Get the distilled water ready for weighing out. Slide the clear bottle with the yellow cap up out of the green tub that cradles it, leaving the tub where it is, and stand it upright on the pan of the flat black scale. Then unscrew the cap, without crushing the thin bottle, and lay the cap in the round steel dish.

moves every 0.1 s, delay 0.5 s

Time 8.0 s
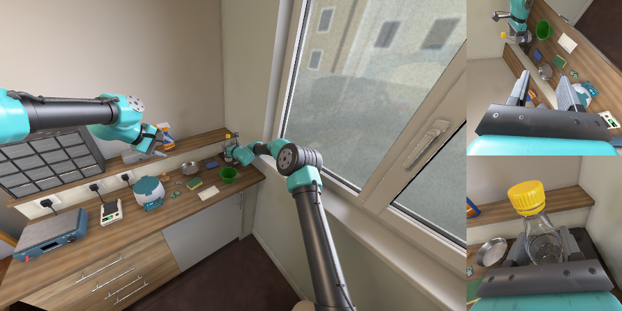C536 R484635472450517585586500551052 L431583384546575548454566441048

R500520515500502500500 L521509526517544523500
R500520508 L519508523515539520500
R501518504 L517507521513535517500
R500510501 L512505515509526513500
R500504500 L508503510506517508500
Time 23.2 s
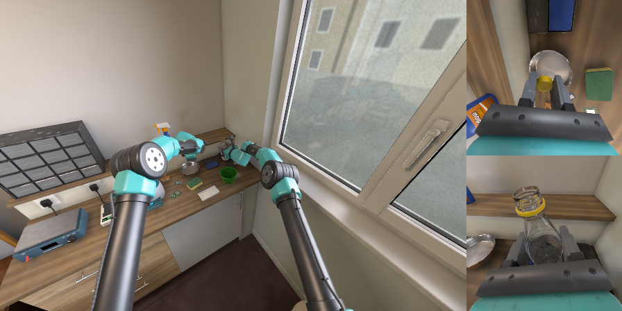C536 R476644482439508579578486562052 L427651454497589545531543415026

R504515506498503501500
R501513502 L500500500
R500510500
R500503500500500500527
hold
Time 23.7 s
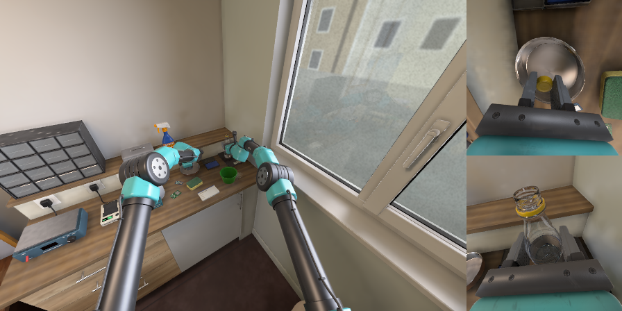C536 R482643490454516587588499547052 L421668455496591540534539415026

hold
R500500500
hold
hold
hold
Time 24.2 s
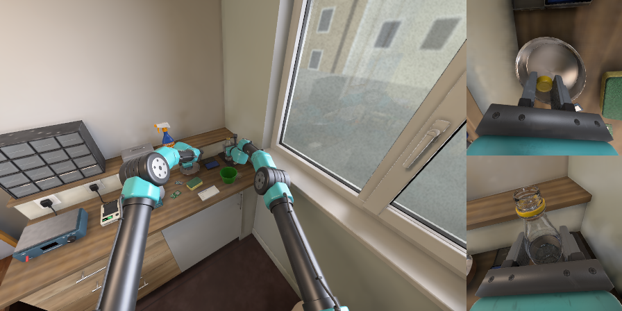C536 R483649492456518588590500544056 L421668455496591540534539415026

hold
hold
hold
R500499499
R502496493500499500500
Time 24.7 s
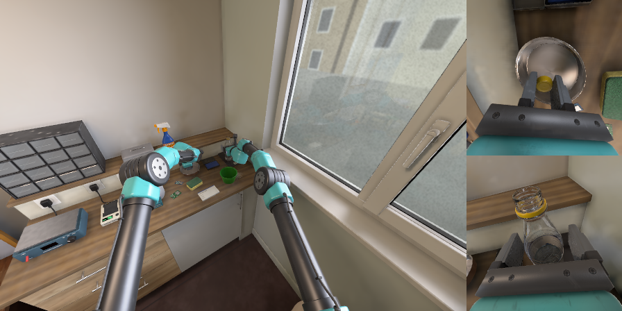C536 R483649492456518588590501544079 L421668455496591540534539415026

R505492487500498500500
R508486480500497500500
R508482474500496500500
R508476468500495500500
R506473464500494501500
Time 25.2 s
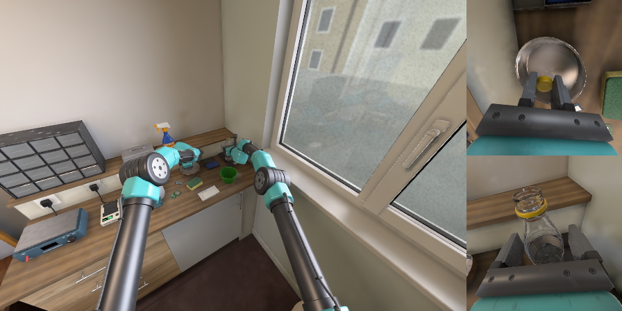C536 R483649491456518588590500544079 L421668455496591540534539415026

R503469463500494501500
R501469465500494500500
R500474472
R500483481499497500500
R499493491
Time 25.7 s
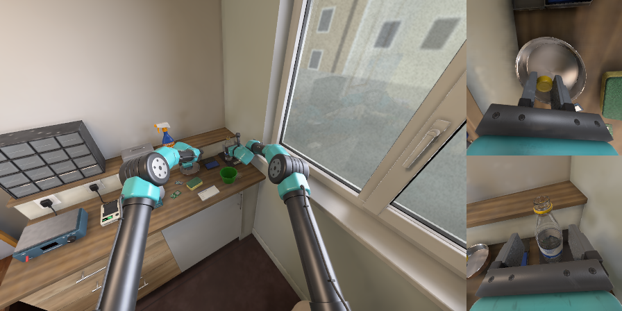C536 R487641480452518586587500549079 L421668455496591540534539415026

R499497497500499500500
hold
hold
hold
L500502500
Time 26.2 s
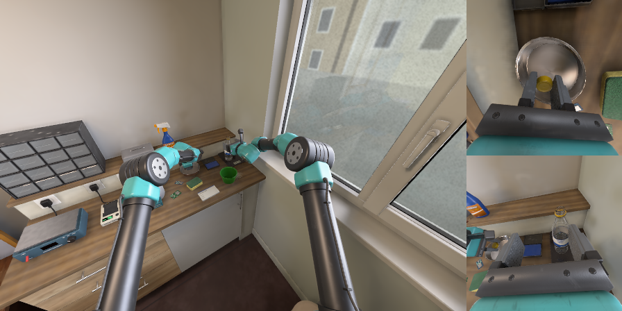C536 R488627464445518582583501556079 L421668455496591540534539415026

L500505500
L500506500
L500506500
L500506500
L500506500
L500506500
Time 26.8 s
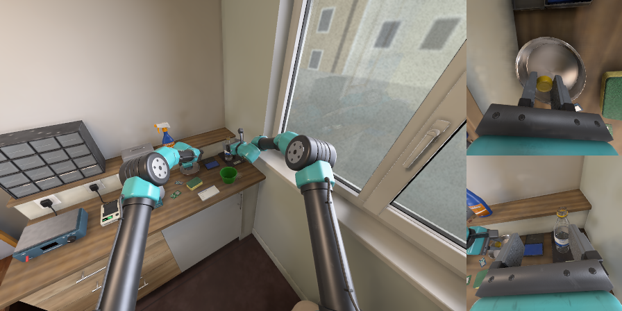C536 R488627463445518581583501556079 L421668455496591540534539415026

L500506500
L500506500
L500506500
L500505500
L500505500
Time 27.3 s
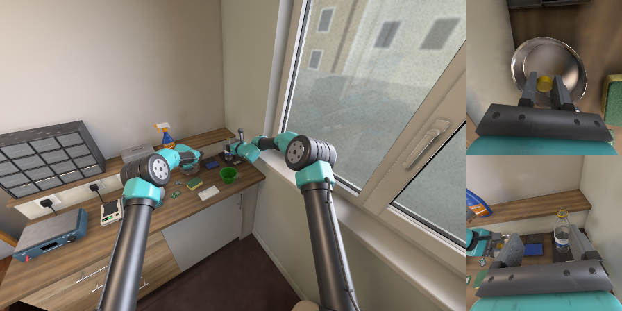C536 R488627463445518581583501556079 L421671455496591540534539415026

L500500500
hold
hold
hold
L500500500
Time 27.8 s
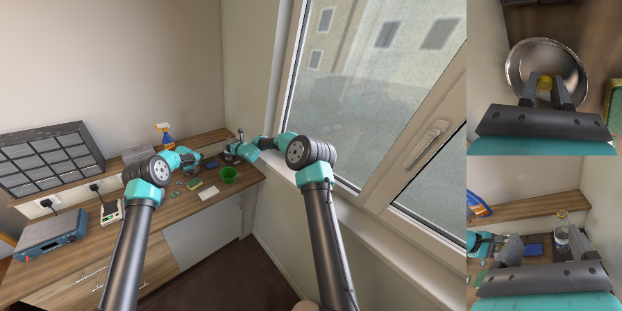C536 R488627463445518581583501556079 L421674455496591540534539415026

hold
L500500500500500500513
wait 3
L500499499
L501492497
L501481495
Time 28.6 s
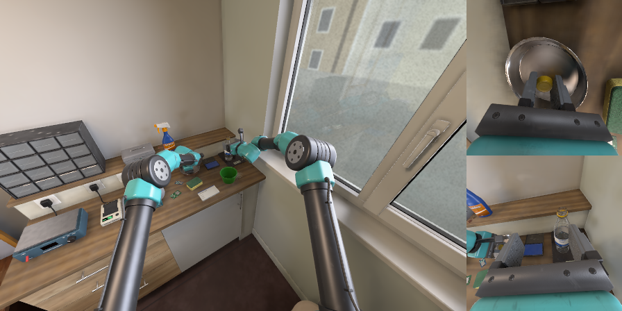C536 R488627463445518581583501556079 L421674455496591540534539415032

L501470493
L501463489
L501458483
L502457479
L502457477
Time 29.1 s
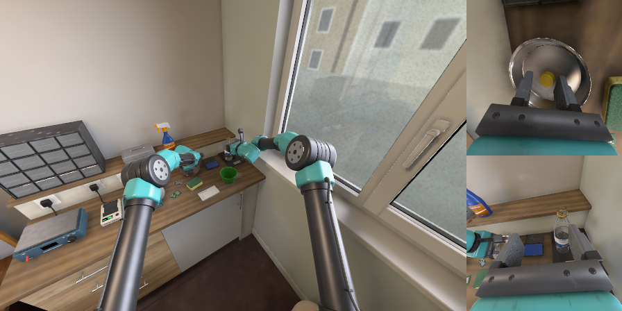C536 R488627463445518581583501556079 L421672455496591540534539415039

L502462479
L501472485500500500500
L501483491
L500493496
hold
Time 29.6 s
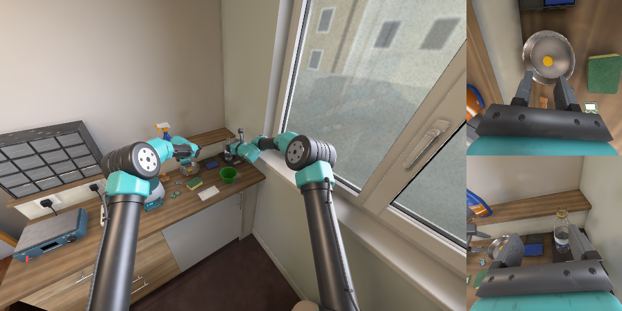C536 R488627463444518581583501556079 L422652447496591541534539415039

hold
L500500500
hold
hold
hold
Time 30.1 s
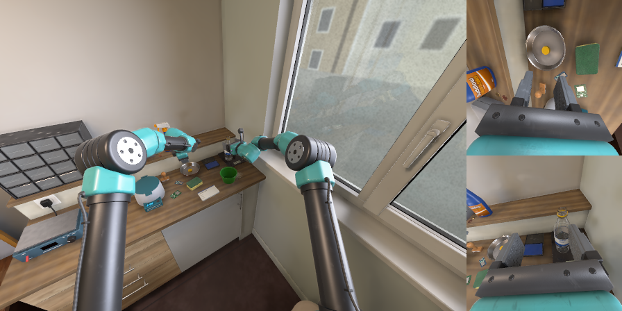C536 R488627463445518581583501556079 L422639440496591541534540415039

hold
hold
hold
hold
hold
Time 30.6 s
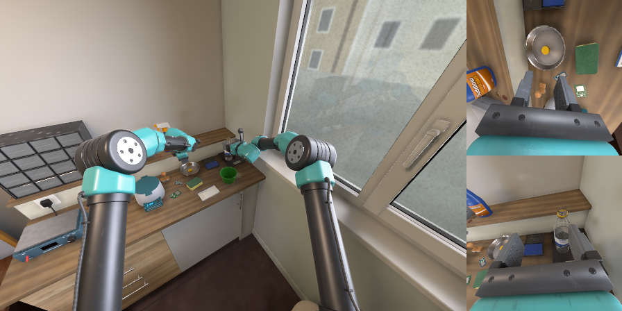C536 R488627463445518581583501556079 L422639440496591541534540415039

hold
hold
hold
hold
hold
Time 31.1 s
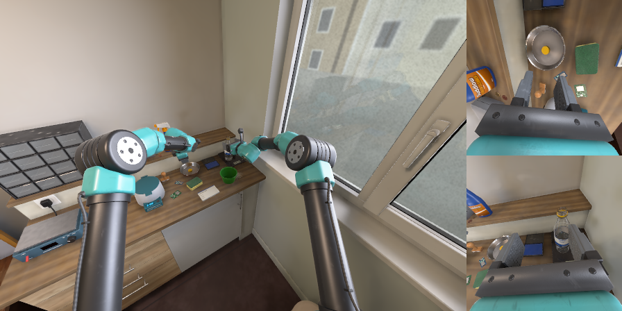C536 R488627463445518581583501556079 L422639440496591541534540415039

done
